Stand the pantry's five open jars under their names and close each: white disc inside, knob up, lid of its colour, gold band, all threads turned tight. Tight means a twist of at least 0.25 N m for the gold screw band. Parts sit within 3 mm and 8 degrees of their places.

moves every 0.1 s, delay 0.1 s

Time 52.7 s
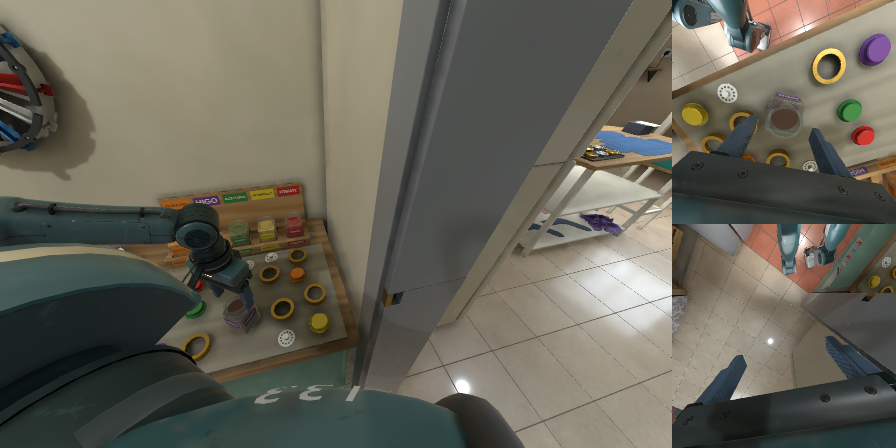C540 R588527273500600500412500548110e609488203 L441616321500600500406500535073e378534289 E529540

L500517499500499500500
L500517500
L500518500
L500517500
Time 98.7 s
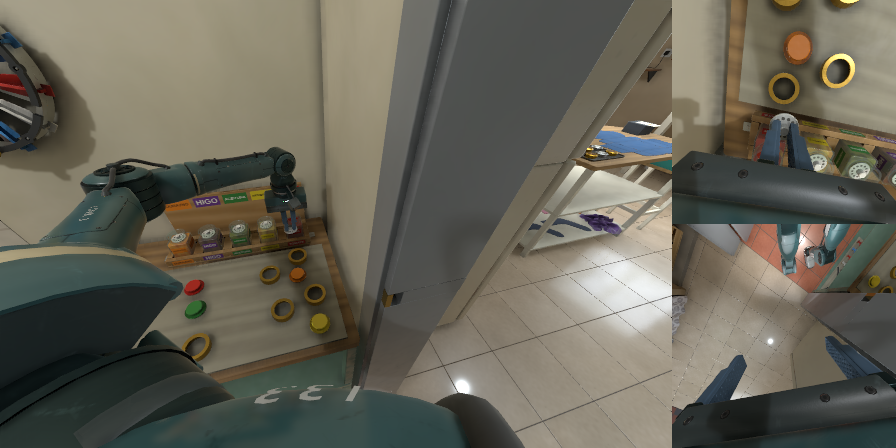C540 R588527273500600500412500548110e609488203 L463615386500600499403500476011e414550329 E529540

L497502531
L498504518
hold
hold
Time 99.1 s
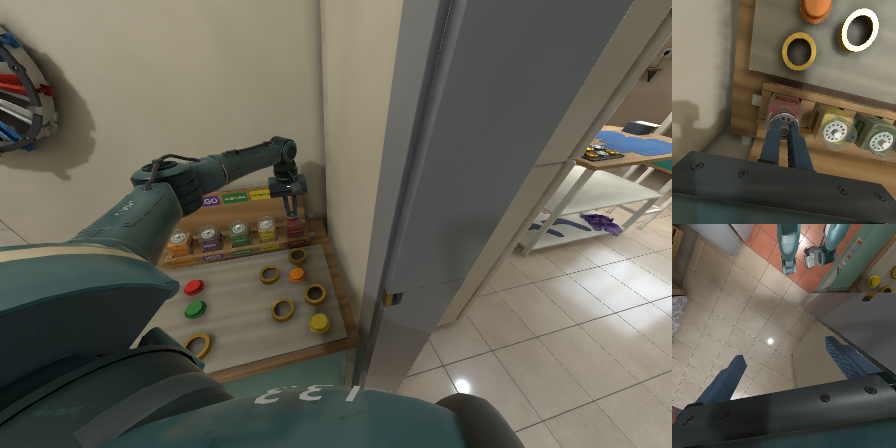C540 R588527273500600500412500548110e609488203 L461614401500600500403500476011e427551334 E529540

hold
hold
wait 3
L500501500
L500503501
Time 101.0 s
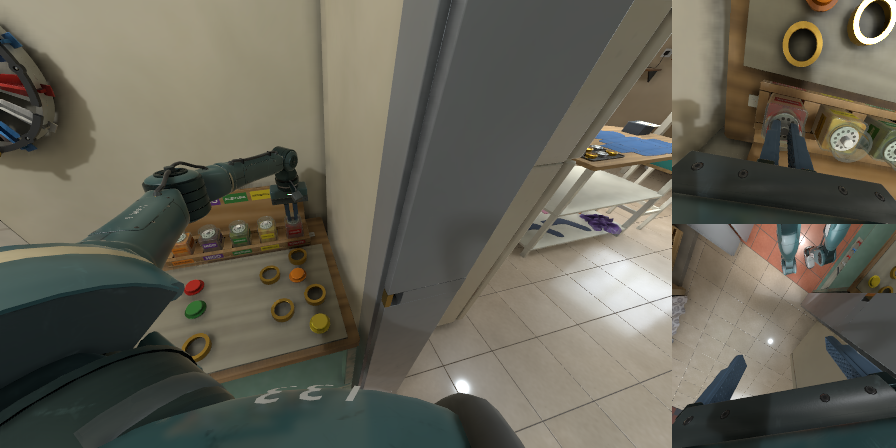C540 R588527273500600500412500548110e609488203 L461622402500600500403500475011e429554335 E529540

hold
L500502500500500500510
L500502500500500500505
hold
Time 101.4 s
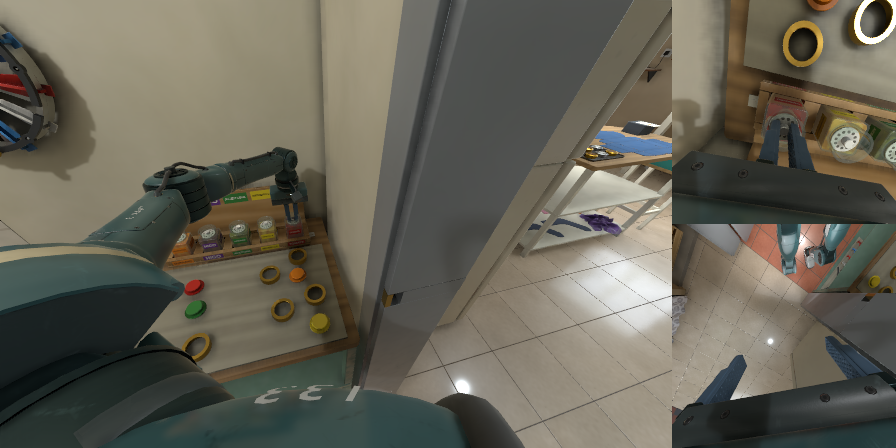C540 R588527273500600500412500548110e609488204 L461622402500600501403500475017e429554335 E529540

hold
L500501500
L500491500
L500476499e494486501
L501467495
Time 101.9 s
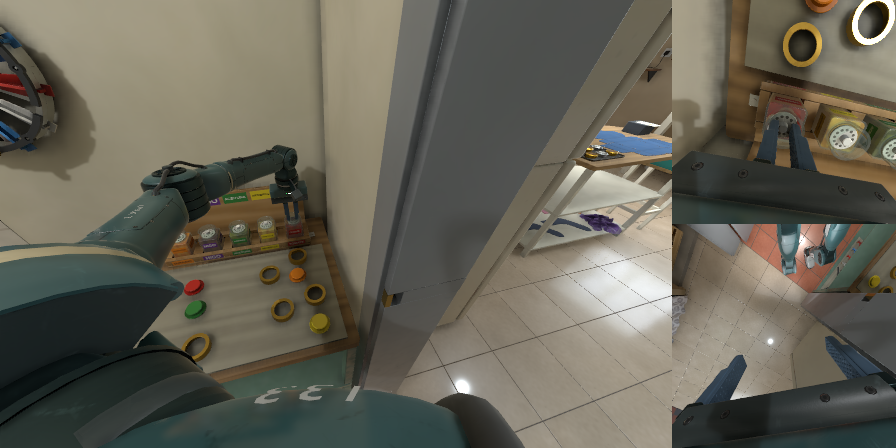C540 R588527273500600500412500548110e609488203 L461619402500600501403500476016e428554334 E529540

L502468490
L504480481
L506495473
L507510464
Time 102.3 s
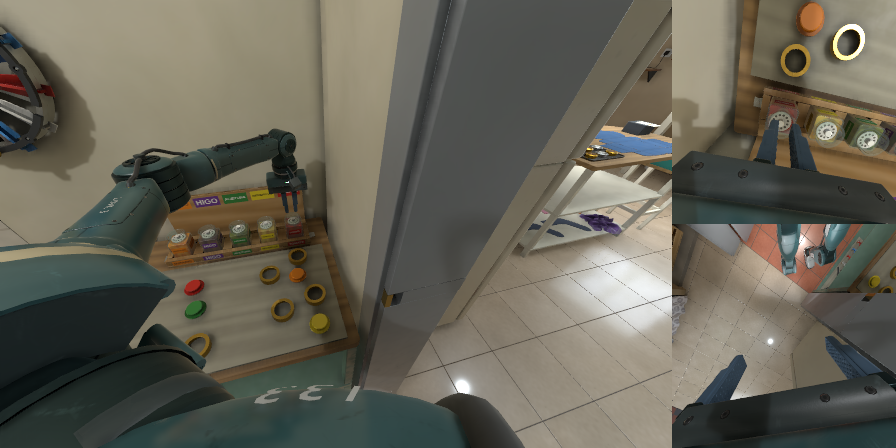C540 R588527273500600500412500548110e609488203 L463608395500600501403500476016e422548333 E529540

L508521457
L509527453
L510529452
L510529454499500500500
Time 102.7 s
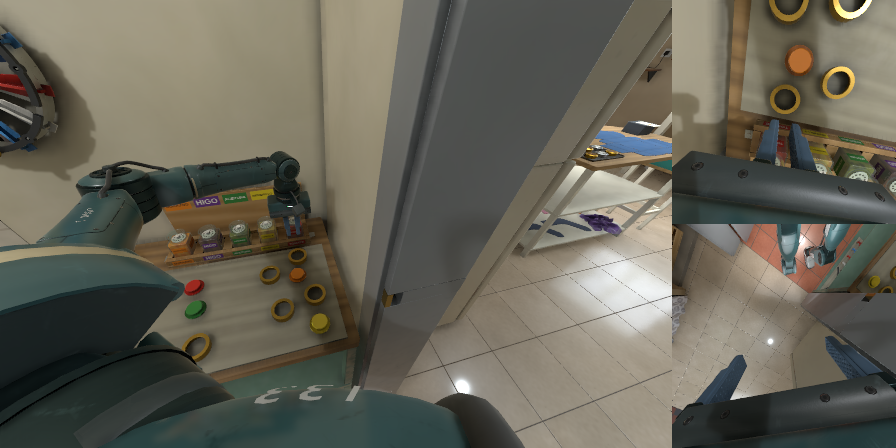C540 R588527273500600500412500548110e609488203 L466616379500600501403500475016e411550328 E529540

L509530455e492505494
L507527464
L504522477
L502514488
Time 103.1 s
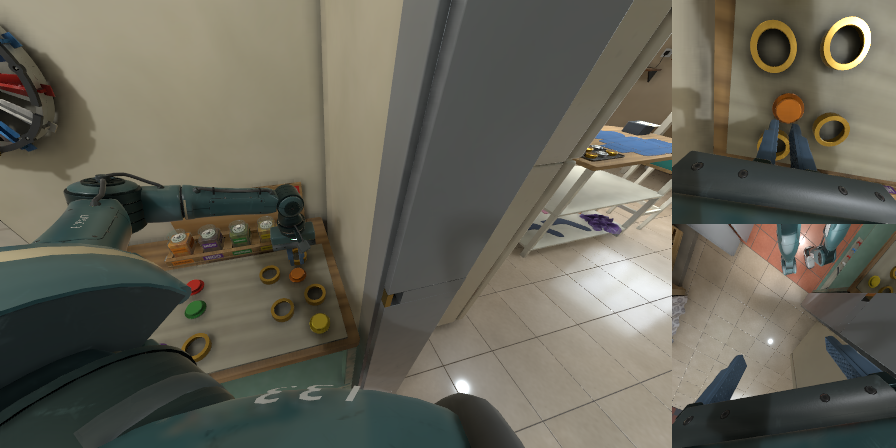C540 R588527273500600500412500548110e609488203 L470628360500600500403500475016e407553324 E529540

L501505496
hold
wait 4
L500500500500500500530
hold
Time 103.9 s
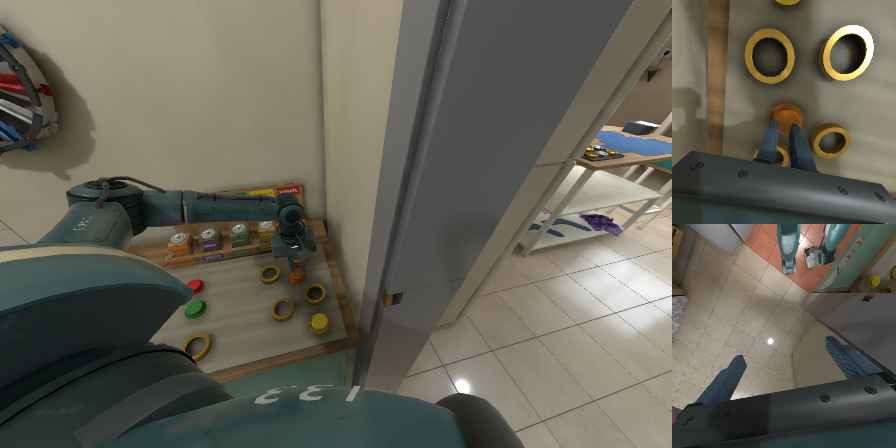C540 R588527273500600500412500548110e609488203 L470632357500600500403500475016e407554324 E529540

hold
hold
hold
hold
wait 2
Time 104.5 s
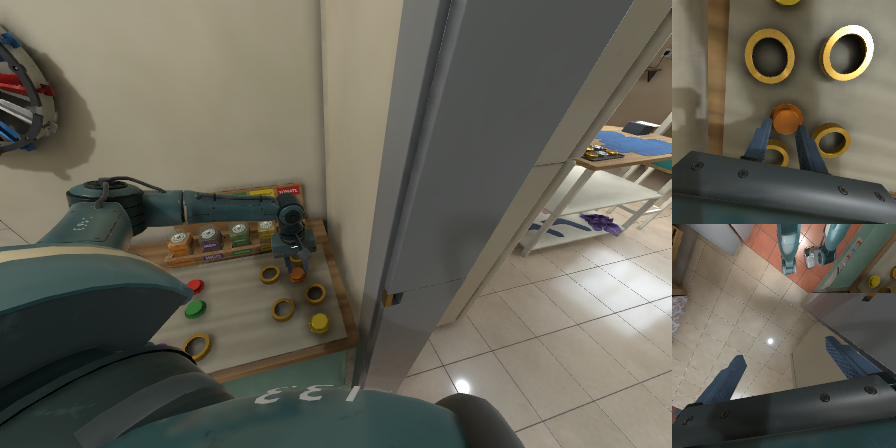C540 R588527273500600500412500548110e609488203 L470632357500600500403500475039e407554324 E529540

hold
hold
L500502500
L499508499
L498513498
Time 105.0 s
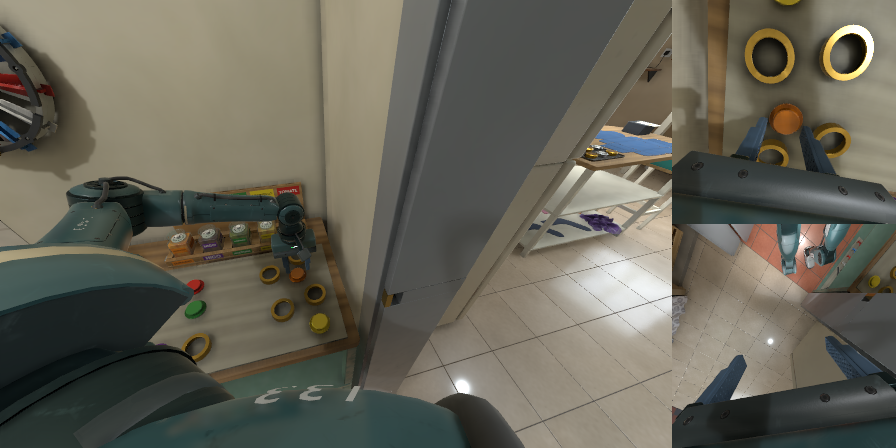C540 R588527273500600500412500548110e609488203 L470632357500600500403500475046e407554324 E529540

L498514499
L499511500
hold
L500501500
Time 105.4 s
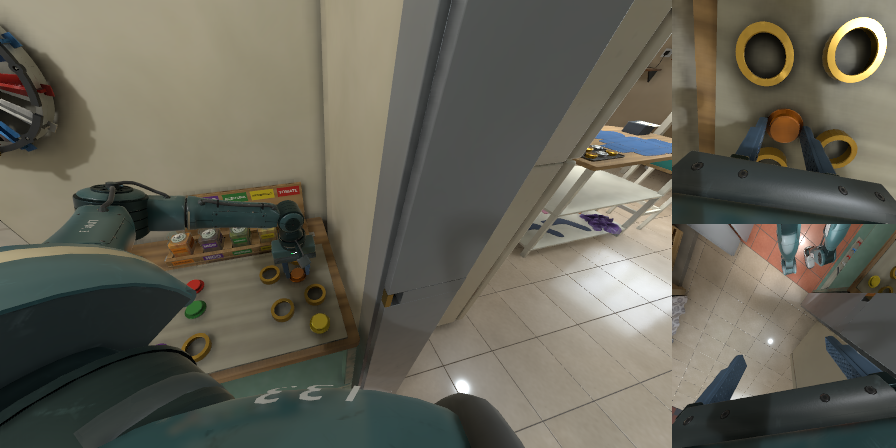C540 R588527273500600500412500548110e609488203 L470638356500600500403500475047e407556324 E529540

hold
hold
L500501500500500500460
L500501500500500500460
L499501500500500500460
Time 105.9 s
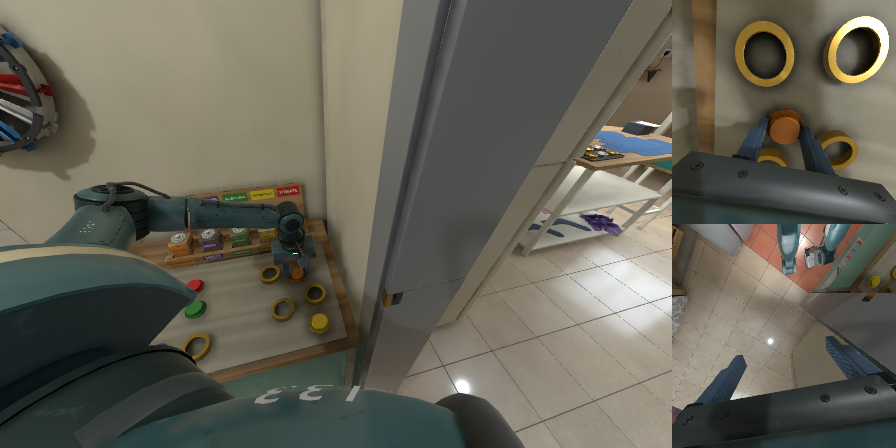C540 R588527273500600500412500548110e609488203 L470638357500600500403500475041e407556324 E529540

L499501500500500500490
L498497500500500500490
L494485501500500501490
L486473504500500500490
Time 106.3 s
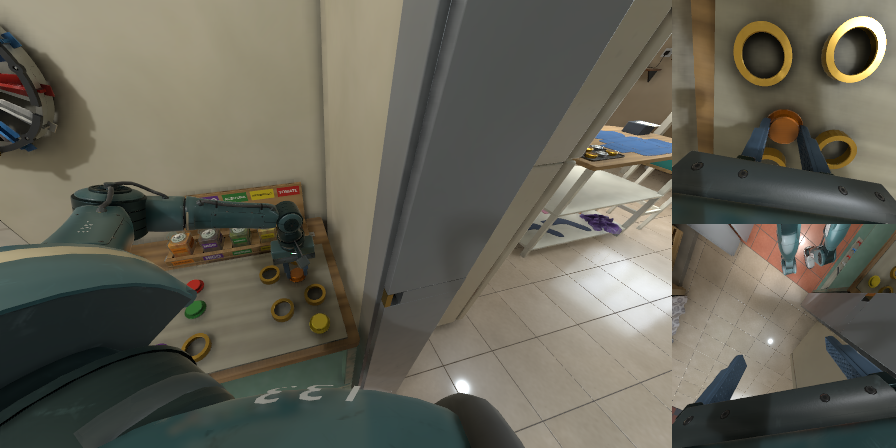C540 R588527273500600500412500548110e609488203 L469637356500600500403500475038e407556323 E529540

L469470508
L454474511
L445480513
L441485514
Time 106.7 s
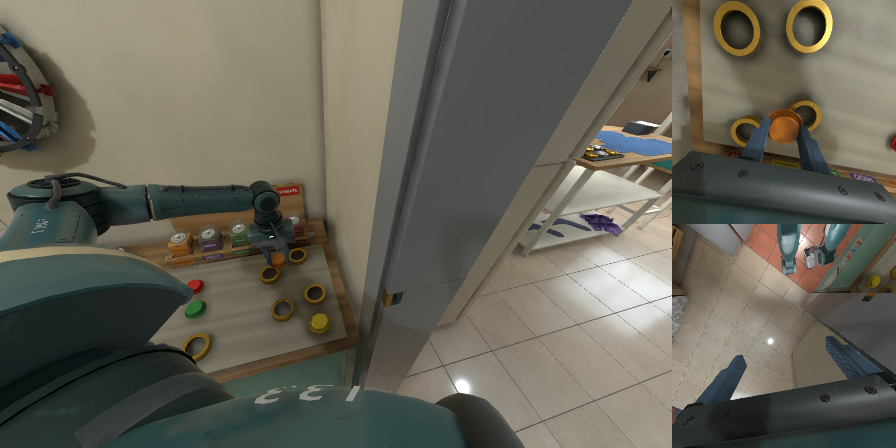C540 R588527273500600500412500548110e609488203 L454625360501600500403501475038e397550317 E529540

L440487515
L441487515
L440486515
L440487514
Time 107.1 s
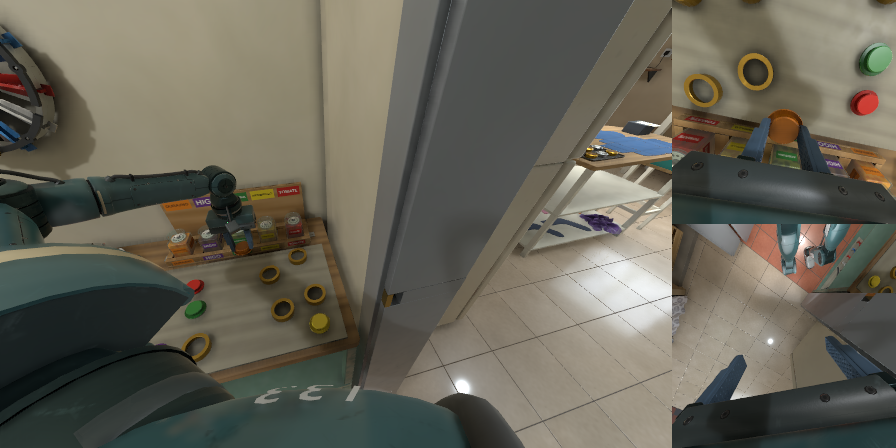C540 R588527273500600500412500548110e609488203 L430619366501600500403501475038e388544307 E529540

L441487514
L441487515
L441487515
L441488514
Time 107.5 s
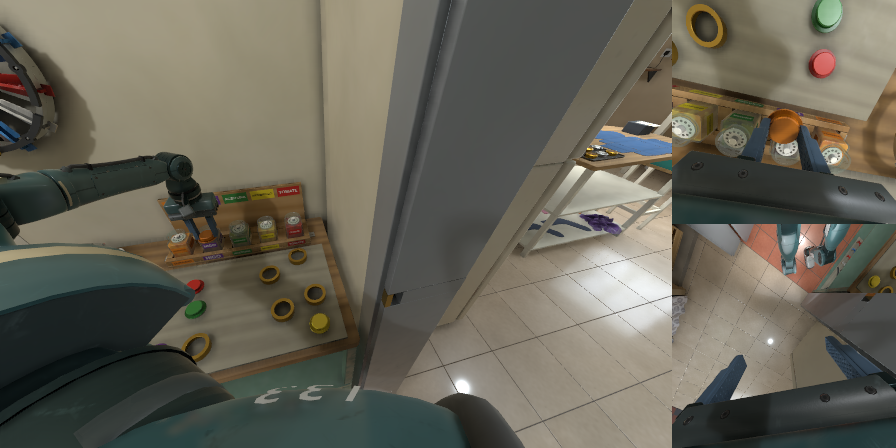C540 R588527273500600500412500548110e609488203 L400613373501600500403501475038e384541301 E529540

L442492514
L450499512
L467508509
L483512505
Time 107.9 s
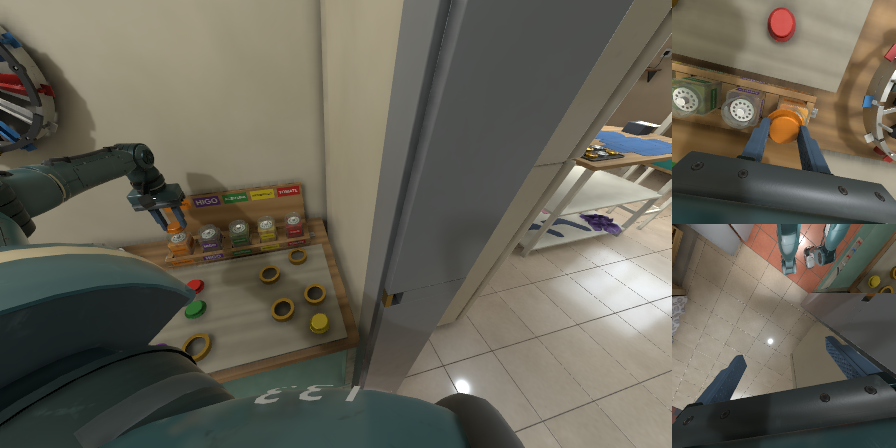C540 R588527273500600500412500548110e609488203 L377610378501600500403501475038e386542304 E529540

L494508502
hold
hold
L500500500
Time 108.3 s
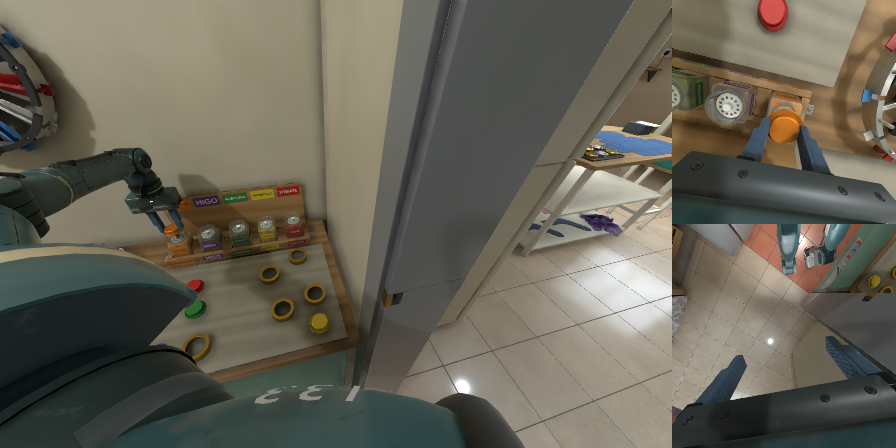C540 R588527273500600500412500548110e609488203 L374613379500600501403500475038e387543306 E529540

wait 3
L500501500
L500503500
L500505501
L500505501
L500505500
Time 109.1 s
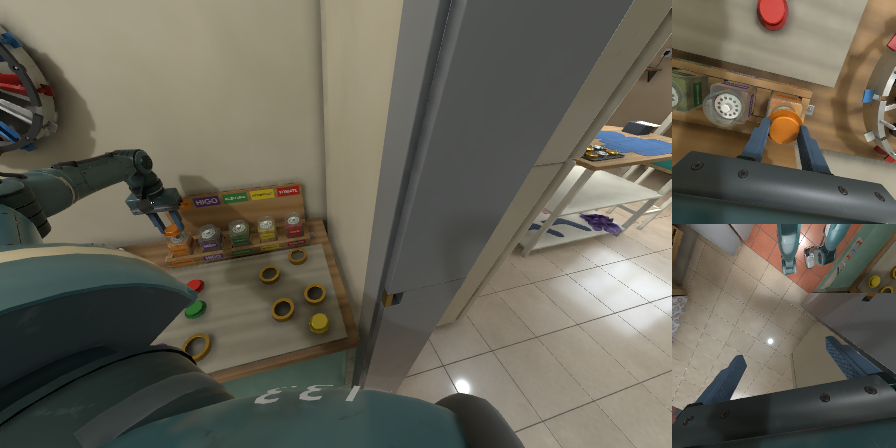C540 R588527273500600500412500548110e609488203 L374615380500600501403500475038e387544307 E529540

L500505500
L500504500
L501503500
hold
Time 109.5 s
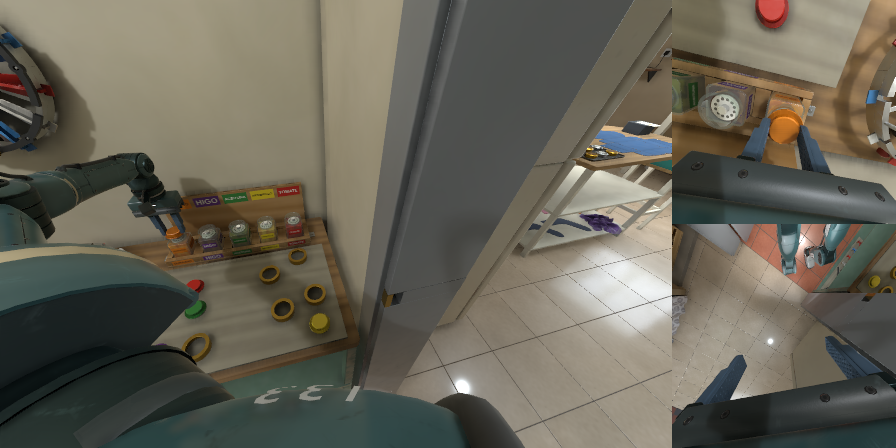C540 R588527273500600500412500548110e609488203 L374616380500600501403500475038e388544307 E529540

hold
L500500500500500500510
L500500500500500500508
hold
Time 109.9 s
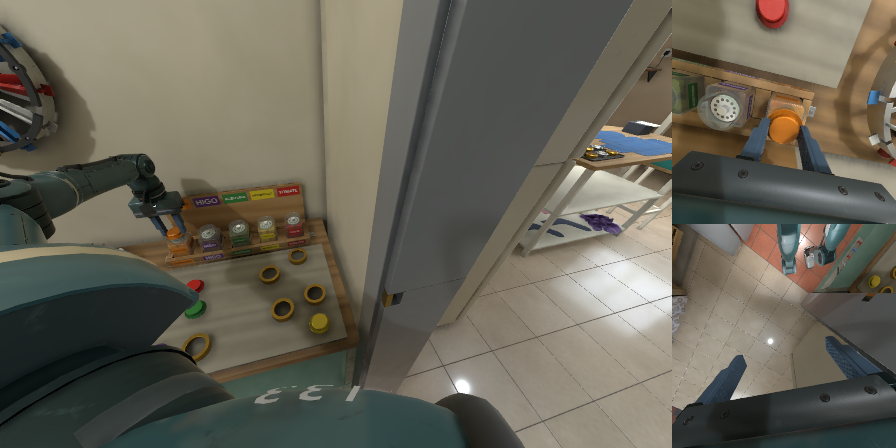C540 R588527273500600500412500548110e609488203 L374617380500600501403500475044e388545307 E529540

L501492497
L502482492
L505481480
L509490466
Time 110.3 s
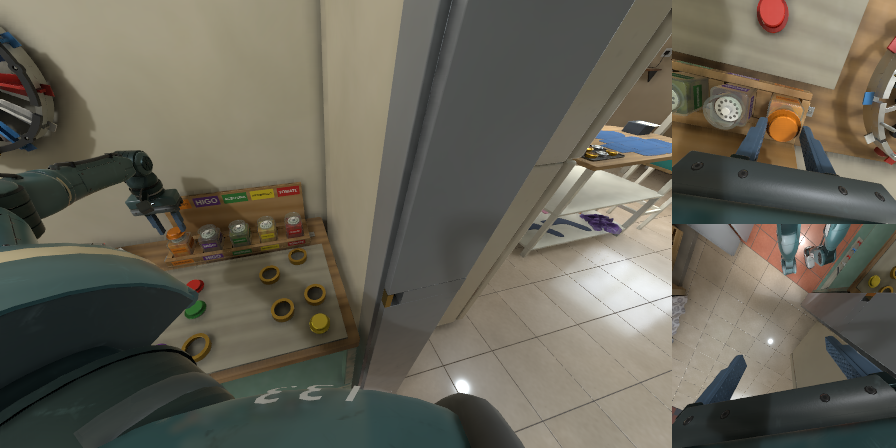C540 R588527273500600500412500548110e609488203 L375615378500600500403500476046e386543304 E529540

L512502453
L515511446
L516515443
L517516442e491480461
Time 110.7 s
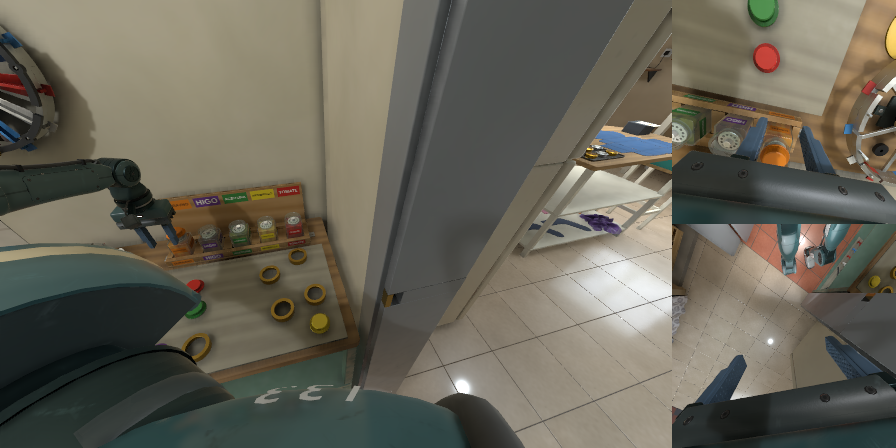C540 R588527273500600500412500548110e609488203 L380613359499600501403500475046e378533288 E529540

L517516442
L517516442
L516516443
L516516443
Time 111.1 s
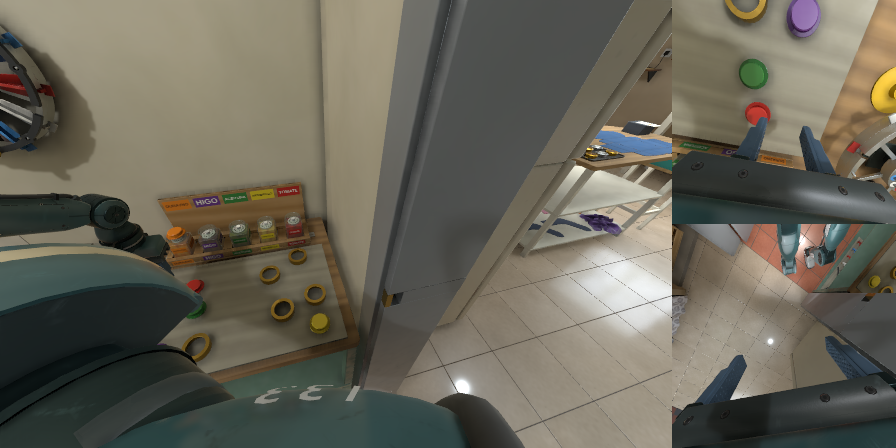C540 R588527273500600500412500548110e609488203 L388620334499600501403500475046e375523271 E529540

L516516444e503487478
L515517446e503490481
L512517458e502495489
L508515473
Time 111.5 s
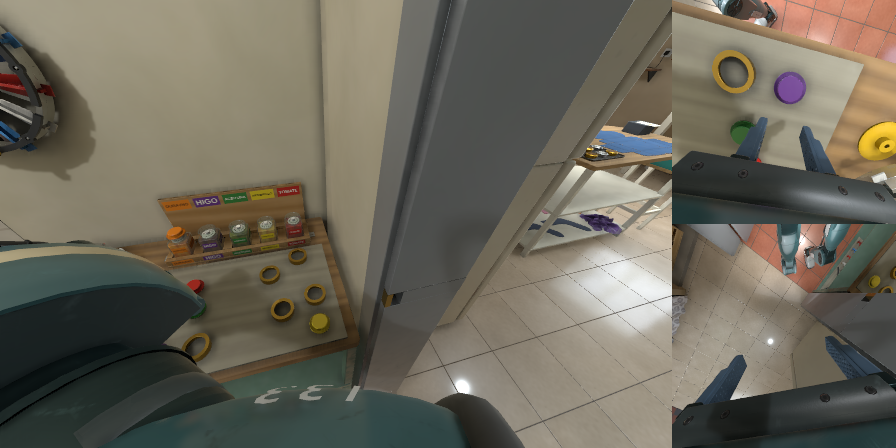C540 R588527273500600500412500548110e609488203 L395627309500600501403500475046e376517261 E529540

L504510486
L501504495
L500501499
hold
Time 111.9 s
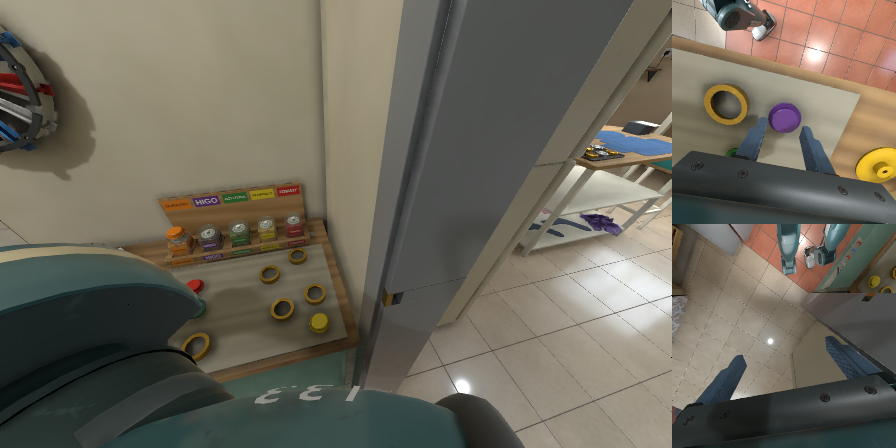C540 R588527273500600500412500548110e609488203 L397632301500600501403500475046e376516260 E529540

hold
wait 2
L500508500
L500515499
L499515499499500500500
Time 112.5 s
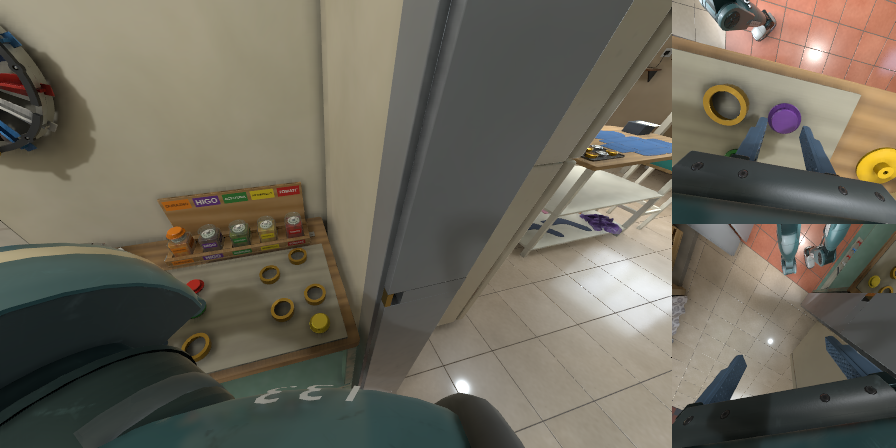C540 R588527273500600500412500548110e609488203 L397633301500600500403500475046e376517261 E529540

L499511499
L500506500
hold
hold
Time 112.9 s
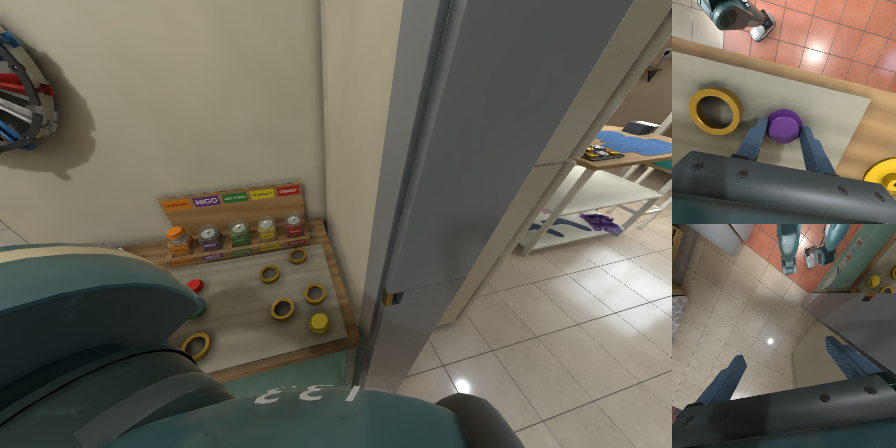C540 R588527273500600500412500548110e609488203 L397638301500600499403500475046e375520265 E529540

hold
L500501500500500500460
L500501500500500500460
L500501500500500500460
L500501500500500500490
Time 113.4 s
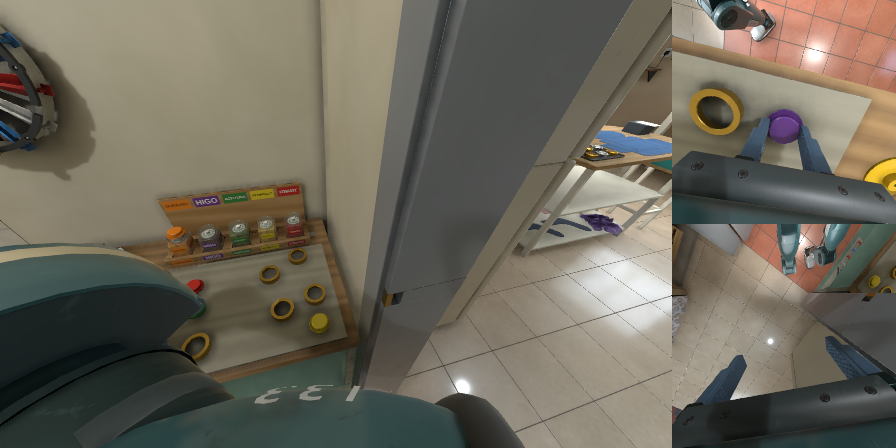C540 R588527273500600500412500548110e609488203 L397638301500600500403500475039e375520265 E529540

L500493503500500500490
L500480507500500500490
L500473519e502491491
L500472535
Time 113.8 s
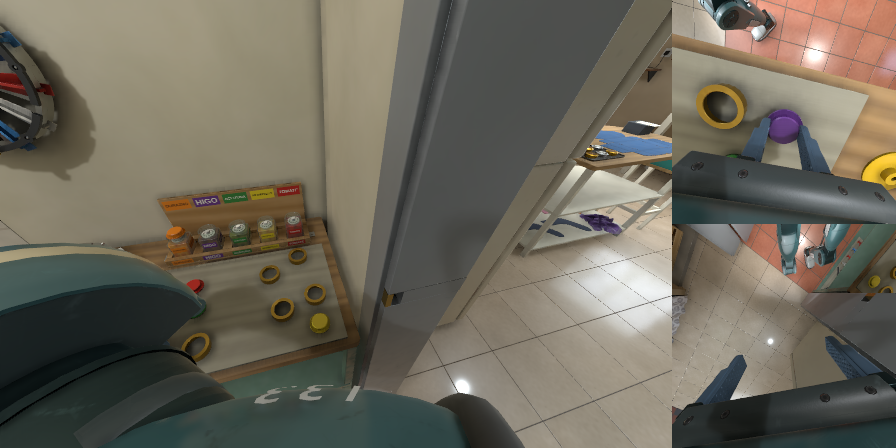C540 R588527273500600500412500548110e609488203 L397635302500600500403500475038e376518263 E529540

L499477549
L499483557e497516523
L500487560e498520530
L500488560e500521533
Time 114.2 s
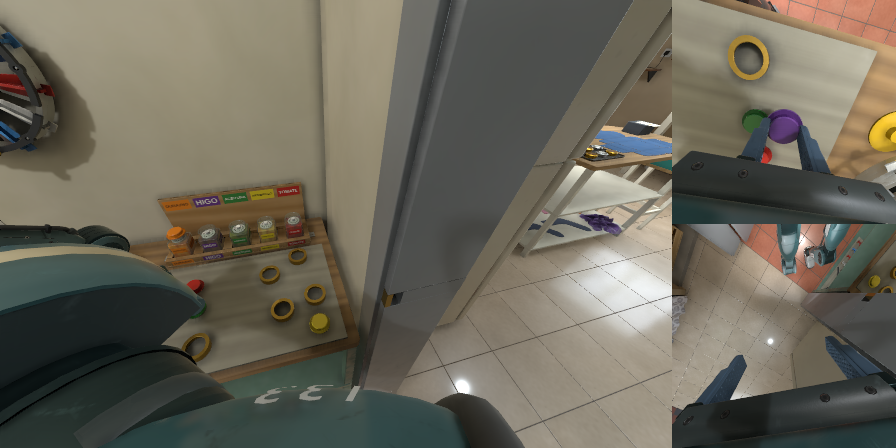C540 R588527273500600500412500548110e609488203 L396624322500600499403500475038e375521268 E529540

L500488559e503522535
L499487560e506523537
L499488559
L500487561
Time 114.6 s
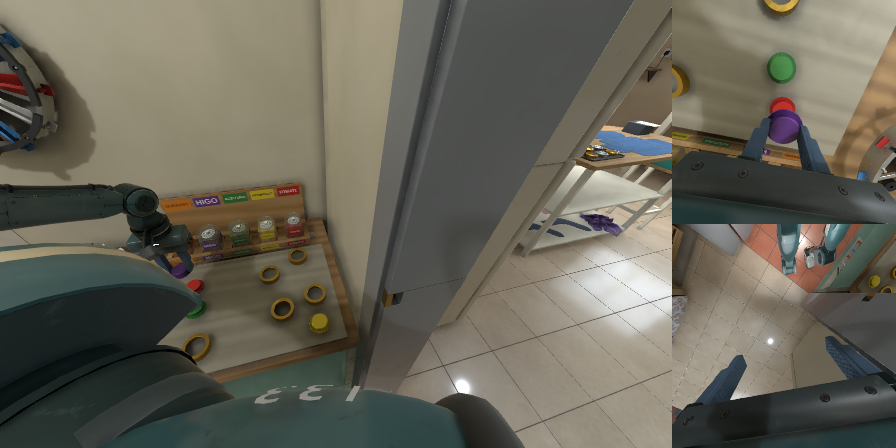C540 R588527273500600500412500548110e609488203 L396618348501600499403500475038e377530283 E529540

L500489559
L499490558
L499495549
L499501535
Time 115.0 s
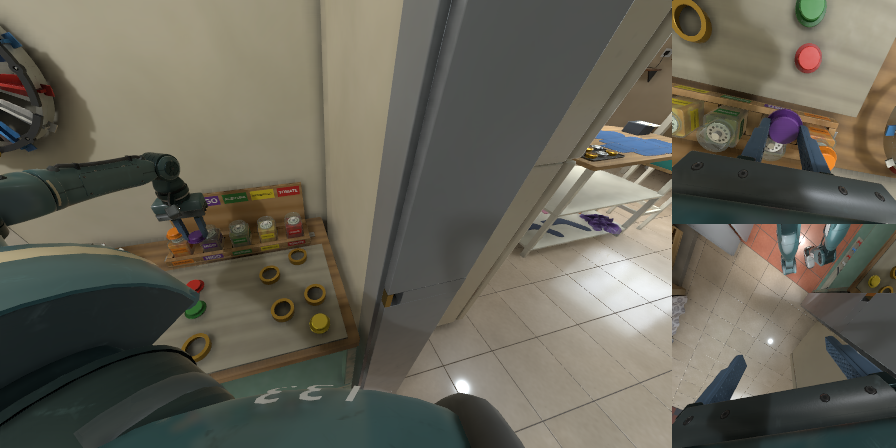C540 R588527273500600500412500548110e609488203 L396613375501600499403501475038e384541302 E529540

L499503520
L499502507
hold
hold
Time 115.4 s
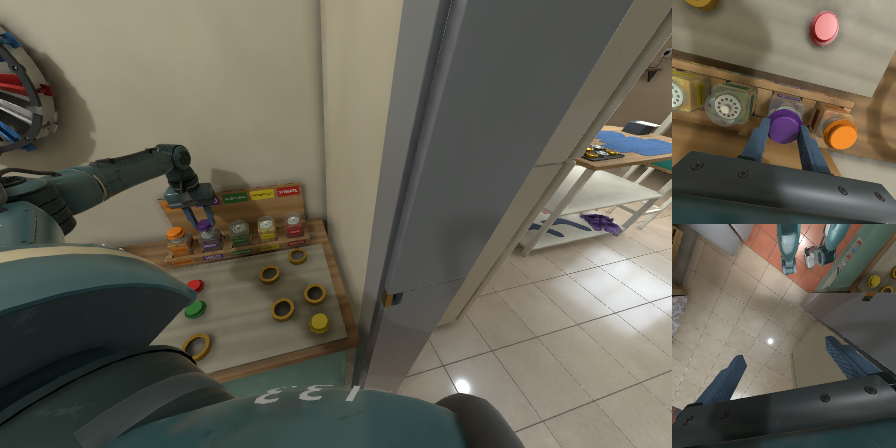C540 R588527273500600500412500548110e609488203 L396613385501600500403500475038e391546311 E529540

hold
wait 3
L499501500
L499504501
L499506501
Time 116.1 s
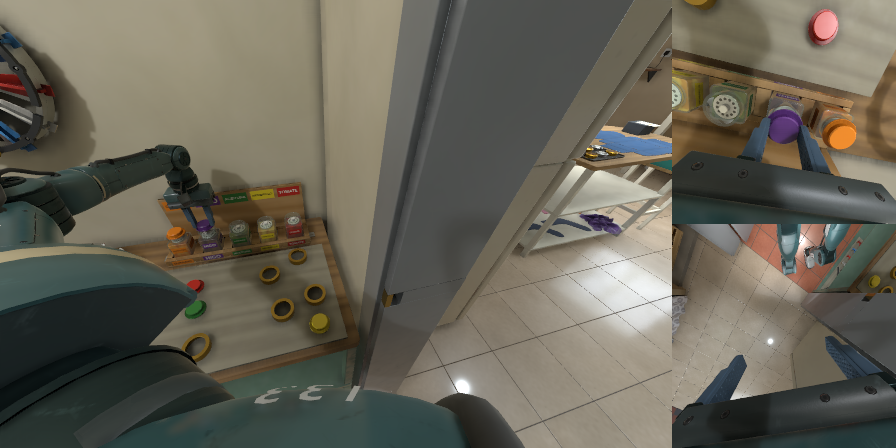C540 R588527273500600500412500548110e609488203 L396614385500600500403500475038e391546311 E529540

L500506500
L500505499
L500505500
L500504500
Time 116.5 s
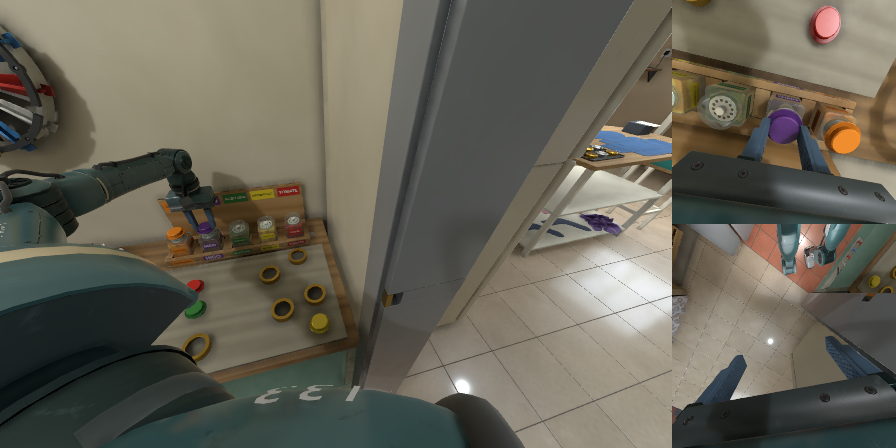C540 R588527273500600500412500548110e609488203 L396616385500600500403500475038e391546311 E529540

L500502500
hold
hold
L500500500500500500510
L500500500500500500508
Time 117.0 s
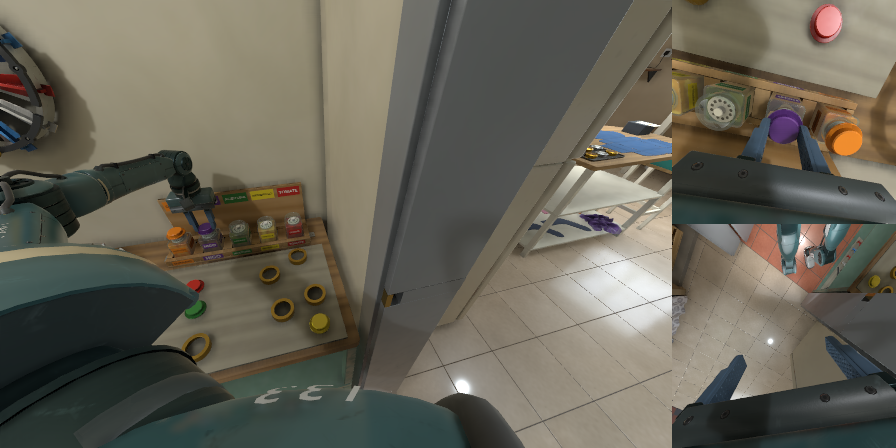C540 R588527273500600500412500548110e609488203 L396617385500600500403500475038e391547311 E529540

hold
hold
L500495498
L501485495
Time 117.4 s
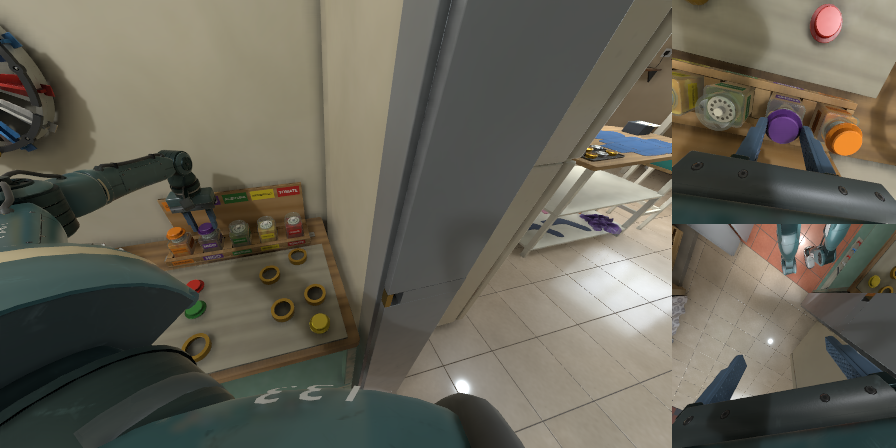C540 R588527273500600500412500548110e609488203 L396617385500600500403500476046e391547311 E529540

L502482487
L504489476
L506501465
L508511455
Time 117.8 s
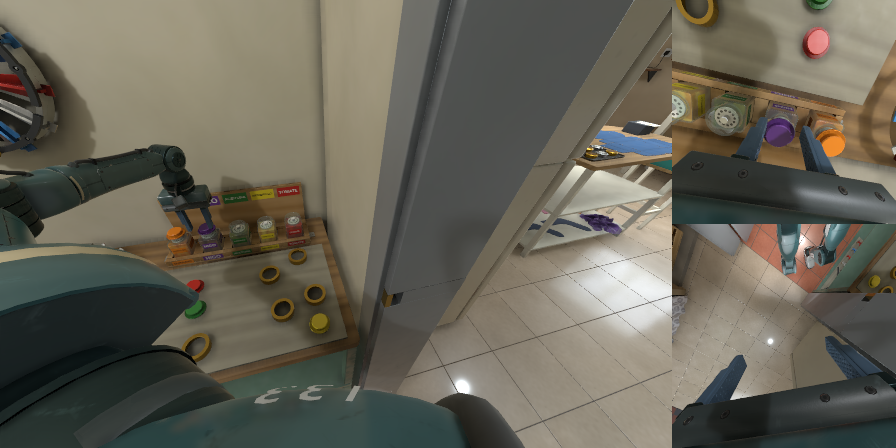C540 R588527273500600500412500548110e609488203 L397611377500600500403500476046e386543305 E529540

L509516450
L510518450e486484470
L510520449
L510520450
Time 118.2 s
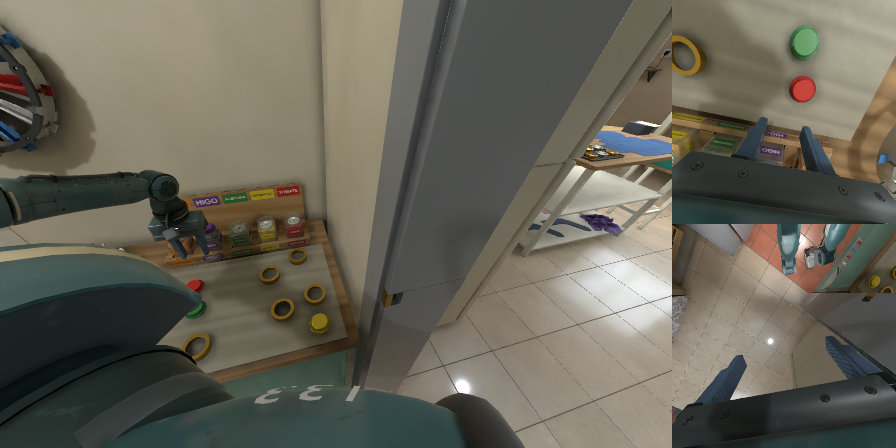C540 R588527273500600500412500548110e609488203 L401619355500600500403500475046e379535291 E529540

L509521449
L509521452
L507519461
L505517474
